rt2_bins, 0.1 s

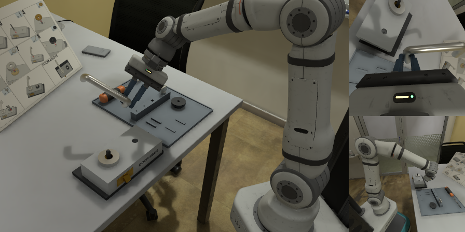R 413 -341 123, 59 14 -80, 77 -39 50, 18. Base. Camera 567 418 691, -28 -73 -62, -95 32 5

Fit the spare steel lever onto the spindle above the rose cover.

0 139 148 130 154 126 117 254 128 128 128
